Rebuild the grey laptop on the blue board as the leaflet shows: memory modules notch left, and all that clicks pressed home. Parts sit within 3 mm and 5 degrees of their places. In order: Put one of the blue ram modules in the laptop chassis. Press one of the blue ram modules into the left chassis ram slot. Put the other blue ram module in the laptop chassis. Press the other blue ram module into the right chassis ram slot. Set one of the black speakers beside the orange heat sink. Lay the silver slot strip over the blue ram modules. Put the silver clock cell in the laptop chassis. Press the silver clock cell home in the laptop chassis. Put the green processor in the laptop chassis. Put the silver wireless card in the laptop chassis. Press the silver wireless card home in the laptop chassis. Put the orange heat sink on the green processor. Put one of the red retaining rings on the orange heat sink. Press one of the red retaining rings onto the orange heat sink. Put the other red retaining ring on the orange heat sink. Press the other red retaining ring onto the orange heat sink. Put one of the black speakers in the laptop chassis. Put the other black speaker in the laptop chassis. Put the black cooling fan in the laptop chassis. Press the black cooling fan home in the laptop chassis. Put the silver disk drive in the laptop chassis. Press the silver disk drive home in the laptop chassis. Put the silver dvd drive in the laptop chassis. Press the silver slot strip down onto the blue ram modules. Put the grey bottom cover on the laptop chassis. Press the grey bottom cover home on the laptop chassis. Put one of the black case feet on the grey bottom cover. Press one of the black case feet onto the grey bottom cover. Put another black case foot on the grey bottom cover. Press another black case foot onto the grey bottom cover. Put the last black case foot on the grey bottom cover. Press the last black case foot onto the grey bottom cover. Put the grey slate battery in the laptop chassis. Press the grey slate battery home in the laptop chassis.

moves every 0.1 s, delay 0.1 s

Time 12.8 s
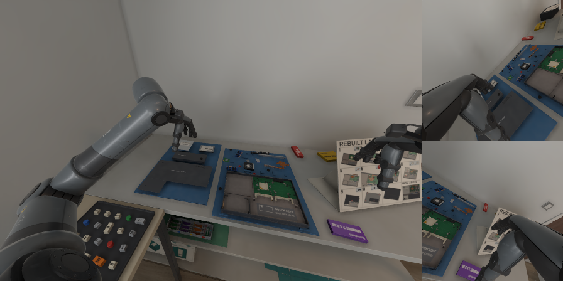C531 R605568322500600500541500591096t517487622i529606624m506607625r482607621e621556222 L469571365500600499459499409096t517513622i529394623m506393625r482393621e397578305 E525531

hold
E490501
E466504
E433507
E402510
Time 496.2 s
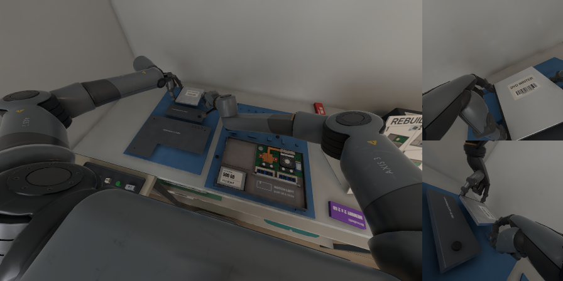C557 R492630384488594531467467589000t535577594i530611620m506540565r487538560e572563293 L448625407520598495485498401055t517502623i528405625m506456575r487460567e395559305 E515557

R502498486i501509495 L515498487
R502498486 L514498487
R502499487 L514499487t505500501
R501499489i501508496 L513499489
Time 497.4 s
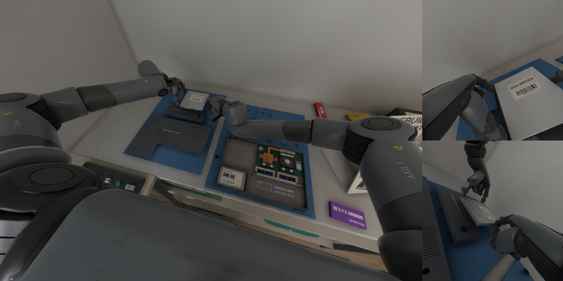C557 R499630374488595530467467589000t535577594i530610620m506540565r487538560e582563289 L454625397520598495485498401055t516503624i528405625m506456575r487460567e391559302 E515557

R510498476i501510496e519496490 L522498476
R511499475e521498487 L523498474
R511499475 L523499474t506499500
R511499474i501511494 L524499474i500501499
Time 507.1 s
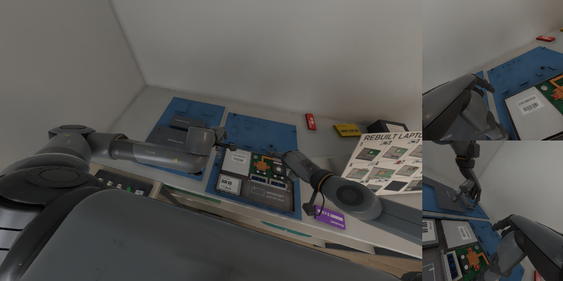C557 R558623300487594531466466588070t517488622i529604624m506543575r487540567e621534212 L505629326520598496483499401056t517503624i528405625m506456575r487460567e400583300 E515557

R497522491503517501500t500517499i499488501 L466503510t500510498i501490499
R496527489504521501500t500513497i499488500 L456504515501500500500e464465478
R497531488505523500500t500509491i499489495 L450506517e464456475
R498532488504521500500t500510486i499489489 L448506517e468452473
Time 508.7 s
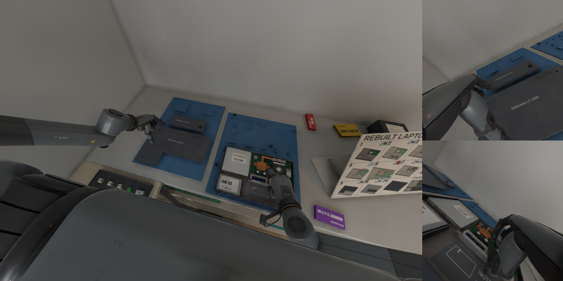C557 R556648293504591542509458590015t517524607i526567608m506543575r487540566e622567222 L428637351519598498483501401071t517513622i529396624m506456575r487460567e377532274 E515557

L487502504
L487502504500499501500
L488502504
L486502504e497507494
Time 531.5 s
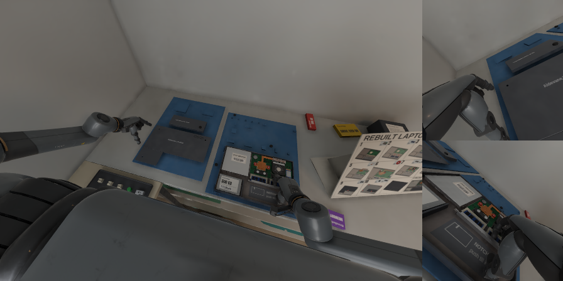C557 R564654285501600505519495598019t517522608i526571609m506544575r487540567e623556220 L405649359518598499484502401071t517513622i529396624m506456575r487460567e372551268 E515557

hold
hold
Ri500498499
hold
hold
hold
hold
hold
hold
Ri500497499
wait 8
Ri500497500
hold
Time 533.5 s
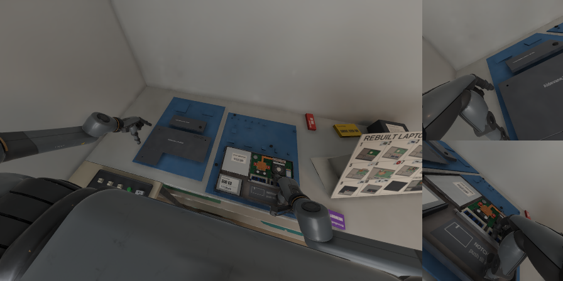C557 R564654285501600505519495598018t517522608i526571609m506544575r487540567e623556220 L405649359518598499484502401071t517513622i529396624m506456575r487460567e372551268 E515557

hold
hold
Ri500497499
hold
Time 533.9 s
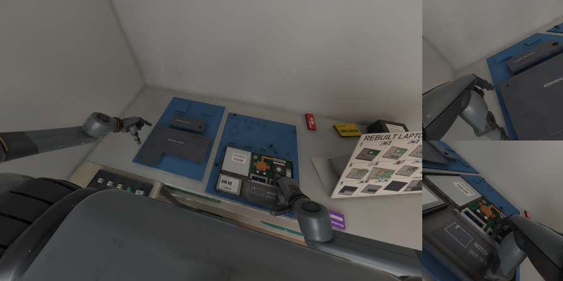C557 R564653285501600505519495598018t517522608i526570609m506544575r487540567e623556220 L405649359518598499484502401071t517513622i529396624m506456575r487460567e372551268 E515557

hold
hold
hold
hold
hold
hold
hold
hold
Ri500498499
hold
hold
hold
hold
hold
hold
hold
hold
hold
hold
Ri500497499
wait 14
R500500498
hold
hold
R500500499
R500500500
hold
R500500501
R501500502
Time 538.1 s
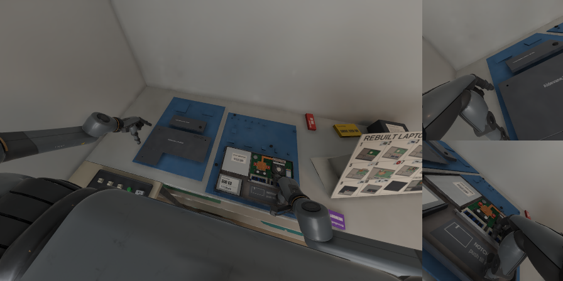C557 R564654285501600505519495598018t517522608i526570609m506544575r487540567e623556220 L405649359518598499484502401071t517513622i529396624m506456575r487460567e372551268 E515557

R501500502
R501500502
R500499502i500500499
R500498503i500501500
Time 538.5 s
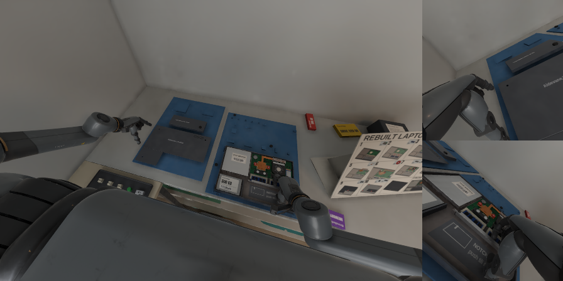C557 R564654286501600505519495598017t517522608i526568608m506544575r487540567e623556220 L405649359518598499484502401071t517513622i529396624m506456575r487460567e372551268 E515557

R501496503i500502501
R501495503i500502501
hold
R500499500
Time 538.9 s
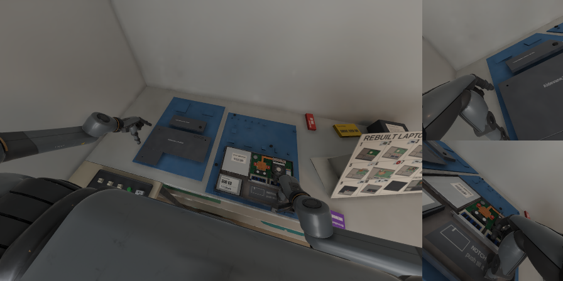C557 R565652287501600505519495598018t517522608i526569609m506544575r487540567e623556220 L405649359518598499484502401071t517513622i529396624m506456575r487460567e372551268 E515557

hold
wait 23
R500503500
R500506499
R500505498
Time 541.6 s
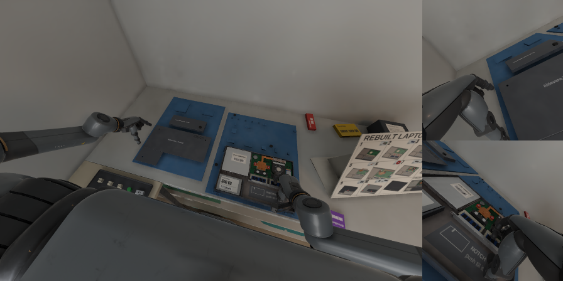C557 R565653287501600505519495598018t517522608i526570609m506544575r487540567e623556221 L405649359518598499484502401071t517513622i529396624m506456575r487460567e373551268 E515557

R499502497
R498500496
hold
R500499498
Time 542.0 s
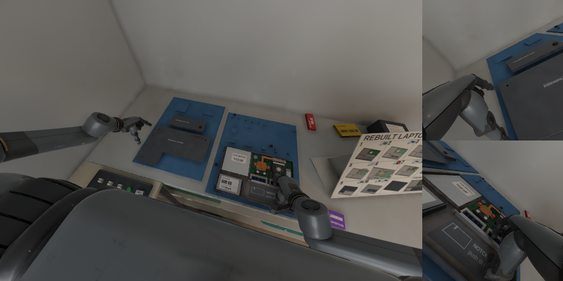C557 R564654286501600505519495598018t517522608i526570609m506544575r487540567e623557220 L405649359518598499484502401071t517513622i529396624m506456575r487460567e372551268 E515557

R500499497
hold
R499499498
R499498499
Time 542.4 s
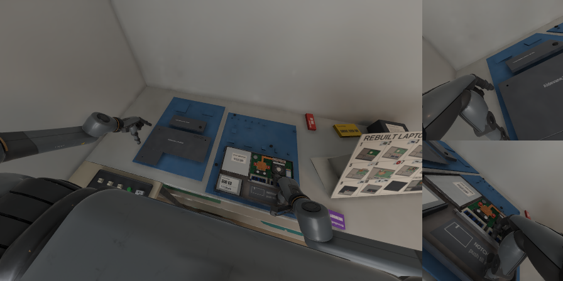C557 R564654285501600505519495598018t517522608i526571609m506544575r487540567e623556220 L405649359518598499484502401071t517513622i529396624m506456575r487460567e372551268 E515557

R500497500i500499500
R501497502
R501497504
R501497503i500499500
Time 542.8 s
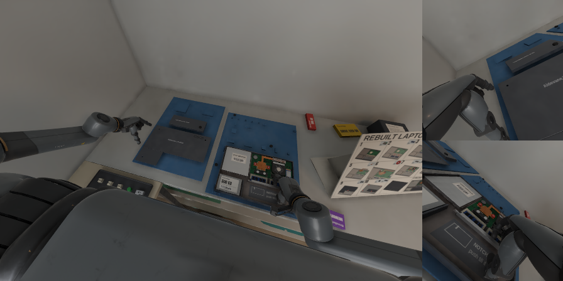C557 R564653285501600505519495598018t517522608i526571609m506544575r487540567e623556220 L405649359518598499484502401071t517513622i529396624m506456575r487460567e372551268 E515557

R501499501
Ri500501500
Ri500501500
hold
hold
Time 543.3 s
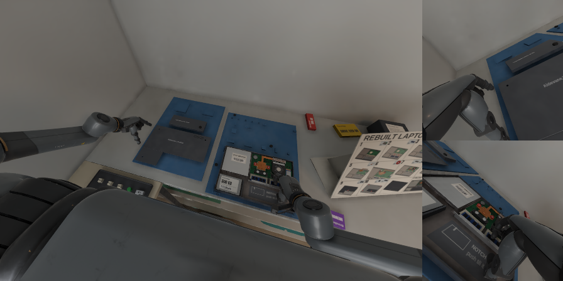C557 R564652286501600505519495598018t517522608i526571609m506544575r487540567e623555220 L405649359518598499484502401071t517513622i529396624m506456575r487460567e372551268 E515557

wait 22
R500503501
R500506502
R500506501
R500503499
R499501497
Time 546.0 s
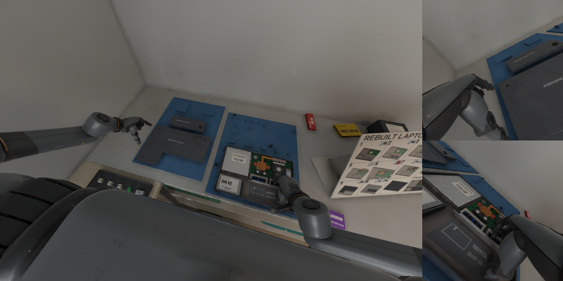C557 R564654286501600505519495598018t517522608i526571609m506544575r487540567e623557220 L405649359518598499484502401071t517513622i529396624m506456575r487460567e372551268 E515557

R499500497
R499499497
R500498498
R500499499i500499500
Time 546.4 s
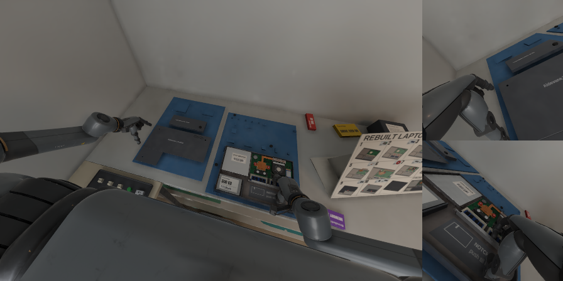C557 R564654285501600505519495598019t517522608i526571609m506544575r487540567e623557220 L405649359518598499484502401071t517513622i529396624m506456575r487460567e372551268 E515557

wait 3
Ri500498500
hold
hold
Ri500498499
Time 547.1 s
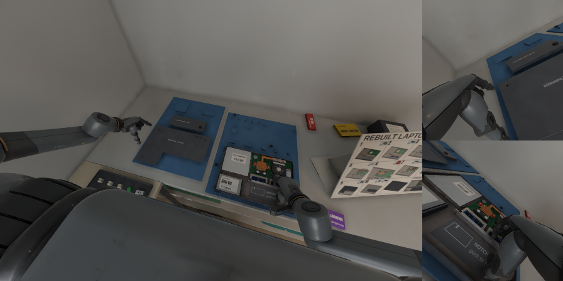C557 R564654285501600505519495598018t517522608i526570609m506544575r487540567e623557220 L405649359518598499484502401071t517513622i529396624m506456575r487460567e372551268 E515557

hold
hold
hold
hold
hold
Ri500499500
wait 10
R500500499
R500499499
hold
hold
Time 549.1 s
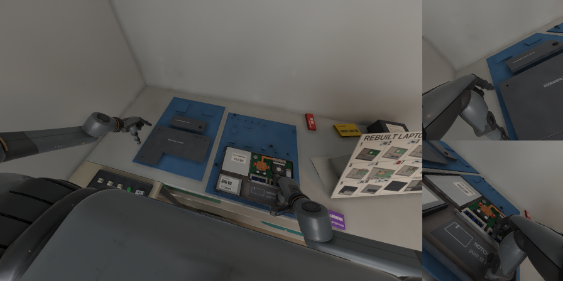C557 R564654285501600505519495598018t517522608i526571609m506544575r487540567e623557220 L405649359518598499484502401071t517513622i529396624m506456575r487460567e372551268 E515557

hold
hold
R500500499
hold
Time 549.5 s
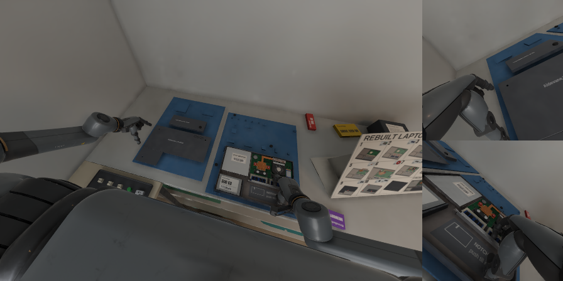C557 R564654285501600505519495598018t517522608i526571609m506544575r487540567e623556220 L405649359518598499484502401071t517513622i529396624m506456575r487460567e372551268 E515557

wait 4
Ri500498499
hold
hold
hold
Ri500497500
hold
hold
hold
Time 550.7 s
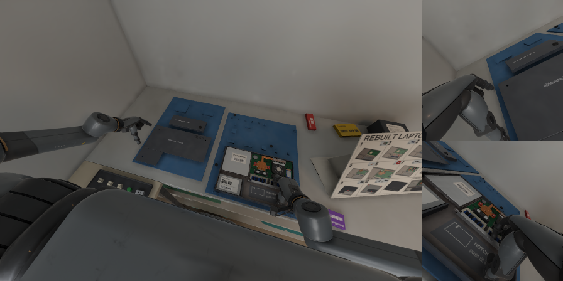C557 R564654285501600505519495598018t517522608i526571609m506544575r487540567e623556219 L405649359518598499484502401071t517513622i529396624m506456575r487460567e372551268 E515557

hold
Ri500498499
hold
hold
hold
Ri500497499
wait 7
R500500500
hold
R500500501
R501500501i500498499
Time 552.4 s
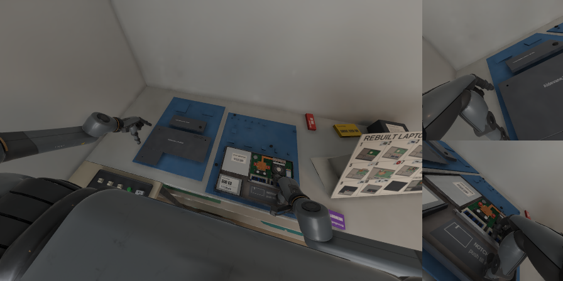C557 R564654285501600505519495598018t517522608i526570609m506544575r487540567e623557220 L405649359518598499484502401071t517513622i529396624m506456575r487460567e372551268 E515557

R501500502
Ri500499499
R500499503
R501498504i500501500
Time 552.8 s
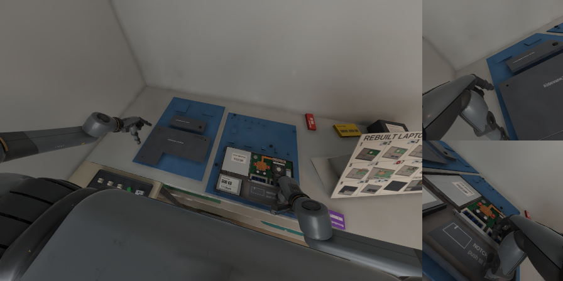C557 R564654286501600505519495598017t517522608i526568608m506544575r487540567e623557220 L405649359518598499484502401071t517513622i529396624m506456575r487460567e372551268 E515557

R501496503i500502501
R500495501
R500496500
hold
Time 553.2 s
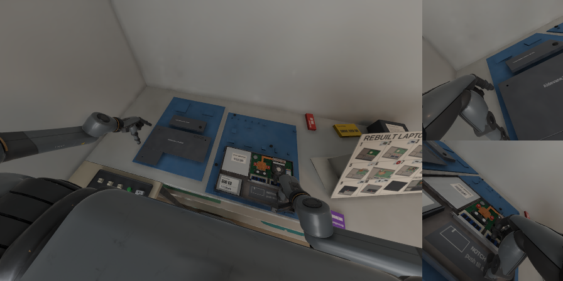C557 R564652287501600505519495598018t517522608i526570609m506544575r487540567e623556220 L405649359518598499484502401071t517513622i529396624m506456575r487460567e372551268 E515557

hold
hold
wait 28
L499491500
L499481500
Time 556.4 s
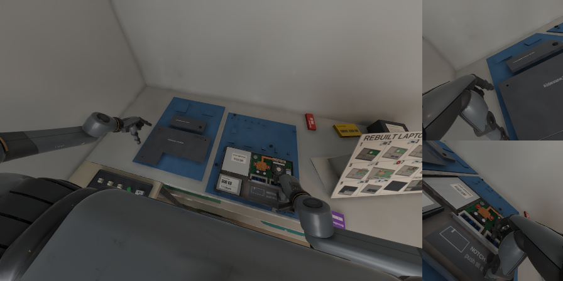C557 R565652287501600505519495598018t517522608i526570609m506544575r487540567e623555220 L405649359518598499484501401071t517513622i529396624m506456575r487460567e372551268 E515557

L499473499
L500469499
L501467499e502475494
L501468500e501483491
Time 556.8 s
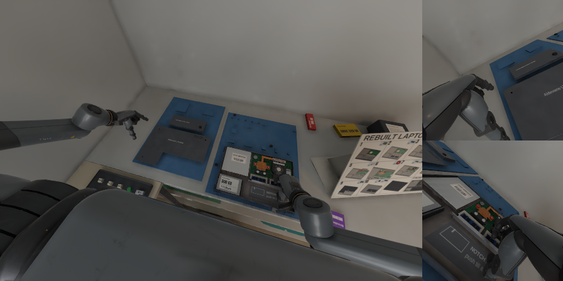C557 R565652287501600505519495598018t517522608i526570609m506544575r487540567e623556220 L405636359518598499484502401071t517513622i529396624m506456575r487460567e373541267 E515557

Re500499503 L499474500e499491489
L499479500e499496491
L499487500e499497493
Le500499498
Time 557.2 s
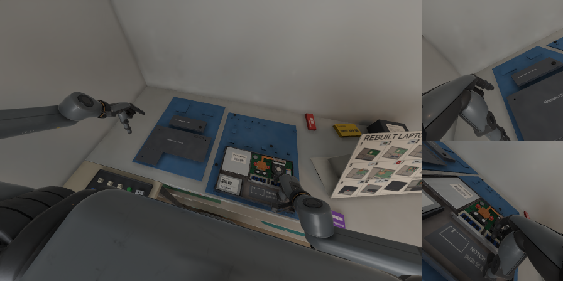C557 R565652287501600505519495598018t517522608i526570609m506544575r487540567e623555221 L405626359518598499484502401071t517513622i529396624m506456575r487460567e373535262 E515557

hold
hold
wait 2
L501499500
L501497501501499498500
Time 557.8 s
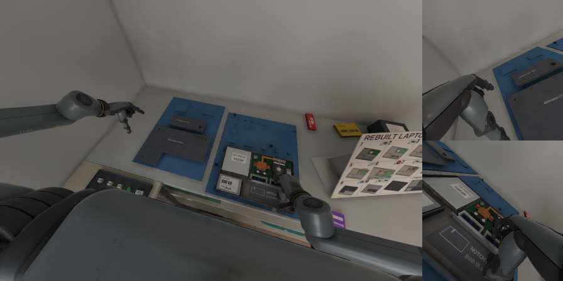C557 R565652287501600505519495598018t517522608i526570609m506544575r487540567e623555220 L405625359518598499484502401071t517513622i529396624m506456575r487460567e373535262 E515557

L501496502502497496500
L500494502503496494500
L500491503503495493500e497505490
L499489504504494491500e498504491
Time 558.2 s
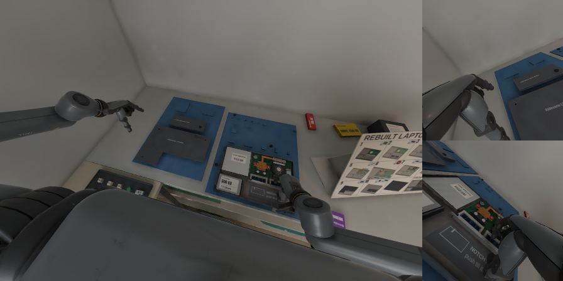C557 R565652287501600505519495598018t517522608i526570609m506544575r487540567e623555220 L405623360525597503489506401071t517513622i529396624m506456575r487460567e372537259 E515557

L497489505505492490500e497508487
L494488505505491489500e496512483
L491487504505489487500e497513483
L488487503506487486500e498513481
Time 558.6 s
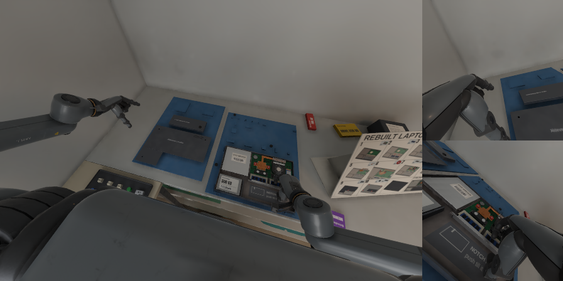C557 R565652287501600505519495598018t517522608i526570609m506544575r487540567e623555220 L404617362539591513503514401071t517513622i529396624m506456575r487460567e371540254 E515557

L484488503506486487500e498514479
L481491503504484487500e499518480
L481495504502481486500e500518483
Re499500500 L484501506499478487500e500515488
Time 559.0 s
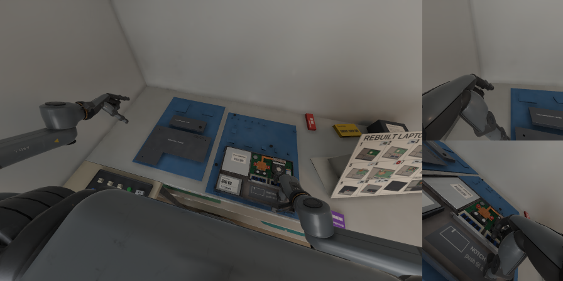C557 R565652287501600505519495598018t517522608i526570609m506544575r487540567e623555221 L397613364551580530529517406071t517513622i529396624m506456575r487460567e370546246 E515557

L490509508494476491500
L499518505488477495500e500507507
L504517503486479499500e500505512
L504516497484483504500e500506512
